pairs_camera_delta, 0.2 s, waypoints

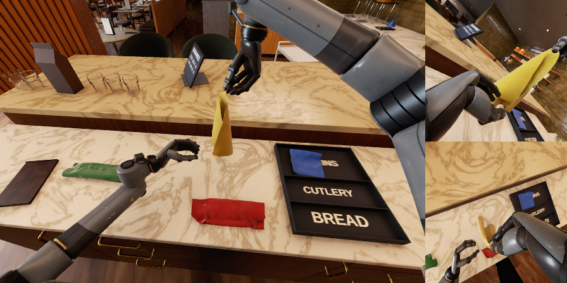R 46 -164 509, -64 71 29, 64 29 71, 0, tips 15 42 124, 24 50 125, 6 48 125, -13 48 121. L -66 39 622, 99 13 4, -7 74 -67, 26, tips 17 -25 124, 25 -68 125, 6 -68 125, -14 -68 121. Base. Head 6 46. Camera 644, 0 -70 -72

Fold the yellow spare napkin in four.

R: position x=+0 y=+0 z=+0 rotation rx=+0.0 ry=+0.0 rz=+0.0 grip=+1 thumb thumb_x=+5 thumb_y=+30 thumb_z=-15 index index_x=-2 index_y=-19 index_z=-9 middle middle_x=+0 middle_y=-9 middle_z=-5 ring ring_x=+0 ring_y=+0 ring_z=+0 | L: position x=+15 y=-4 z=+6 rotation rx=-1.7 ry=+1.9 rz=+1.5 grip=+1 thumb thumb_x=+0 thumb_y=+0 thumb_z=+0 index index_x=+0 index_y=+0 index_z=+0 ring ring_x=+0 ring_y=+0 ring_z=+0 | base forward=+0 left=+0 turn_left=+0.0 | head pan=-0.2 tilt=+0.0
